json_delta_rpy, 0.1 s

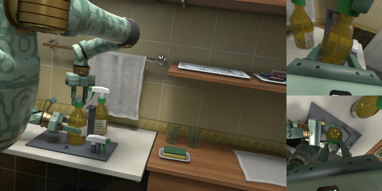R 456 -24 1036, 1 0 -100, 86 -51 1, 35. L 461 -32 926, 56 -81 -19, -82 -57 1, 75. Base. Camera -447 -712 1369, 89 40 -24, 43 -89 13

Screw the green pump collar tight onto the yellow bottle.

{"right": {"rotation": {"roll": -0.1, "pitch": 0.0, "yaw": -12.3}, "grip": 0.27}, "left": {"grip": 0.64}}
